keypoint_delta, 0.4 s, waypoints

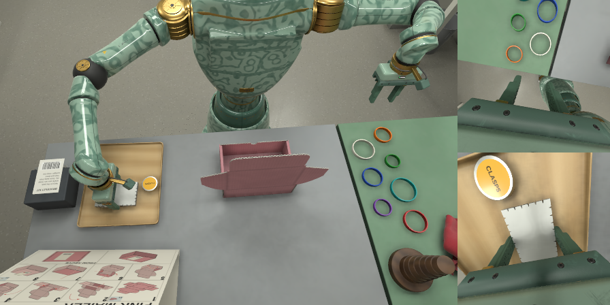R -347 894 295, 1 100 0, 4 0 -100, 78. L 497 728 560, 1 99 -12, -100 1 -5, 51. Base. Camera 911, 1 89 45, 100 -2 0

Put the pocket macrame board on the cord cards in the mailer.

R501451500504499494494500508 L500500500 B500500500
